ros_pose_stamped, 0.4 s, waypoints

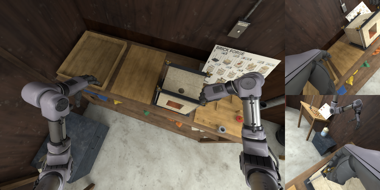R 432 -339 292, 0 0 -100, -6 100 0, 9, tips 15 30 125, 22 63 125, 5 44 74, -11 40 66, -27 38 60. L 451 271 361, 0 0 -100, -86 50 0, 96, tips 15 25 117, 27 -118 116, 5 -119 117, -17 -119 114, -42 -113 95. Base. Head 0 68. Camera 216 0 934, 37 0 -93, 0 -100 0
right_pose: {position: {x: 0.4322, y: -0.3389, z: 0.2923}, orientation: {x: -0.028, y: 1.000, z: 0.001, w: 0.001}}
right_gripper: {position: 0.0088}
right_thumb: {thumb_x: 0.0150, thumb_y: 0.0295, thumb_z: 0.1247}
right_index: {index_x: 0.0219, index_y: 0.0630, index_z: 0.1252}
right_middle: {middle_x: 0.0050, middle_y: 0.0436, middle_z: 0.0745}
right_ring: {ring_x: -0.0113, ring_y: 0.0401, ring_z: 0.0662}
right_little: {little_x: -0.0270, little_y: 0.0377, little_z: 0.0598}
left_pose: {position: {x: 0.4506, y: 0.2706, z: 0.3611}, orientation: {x: -0.499, y: 0.867, z: 0.001, w: 0.002}}
left_gripper: {position: 0.0960}
left_thumb: {thumb_x: 0.0150, thumb_y: 0.0254, thumb_z: 0.1169}
left_index: {index_x: 0.0274, index_y: -0.1182, index_z: 0.1163}
left_middle: {middle_x: 0.0050, middle_y: -0.1191, middle_z: 0.1170}
left_ring: {ring_x: -0.0175, ring_y: -0.1195, ring_z: 0.1138}
left_little: {little_x: -0.0421, little_y: -0.1128, little_z: 0.0954}
base: {forward: 0.0000, left: 0.0000, turn_left: 0.000}
head: {pan: -0.001, tilt: 1.195}

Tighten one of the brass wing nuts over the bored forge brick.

right_pose: {position: {x: 0.4314, y: -0.3409, z: 0.2874}, orientation: {x: 0.243, y: 0.970, z: 0.000, w: -0.001}}
right_gripper: {position: 0.0086}
right_thumb: {thumb_x: 0.0151, thumb_y: 0.0295, thumb_z: 0.1248}
right_index: {index_x: 0.0221, index_y: 0.0637, index_z: 0.1258}
right_middle: {middle_x: 0.0050, middle_y: 0.0436, middle_z: 0.0746}
right_ring: {ring_x: -0.0113, ring_y: 0.0400, ring_z: 0.0663}
right_little: {little_x: -0.0271, little_y: 0.0377, little_z: 0.0598}
left_pose: {position: {x: 0.4505, y: 0.2704, z: 0.3605}, orientation: {x: -0.499, y: 0.867, z: 0.001, w: 0.002}}
left_thumb: {thumb_x: 0.0149, thumb_y: 0.0250, thumb_z: 0.1173}
left_index: {index_x: 0.0276, index_y: -0.1190, index_z: 0.1155}
left_middle: {middle_x: 0.0050, middle_y: -0.1198, middle_z: 0.1177}
left_ring: {ring_x: -0.0174, ring_y: -0.1195, ring_z: 0.1138}
left_little: {little_x: -0.0421, little_y: -0.1144, little_z: 0.0940}
base: {forward: -0.0004, left: -0.0005, turn_left: 0.000}
head: {pan: -0.005, tilt: 1.193}
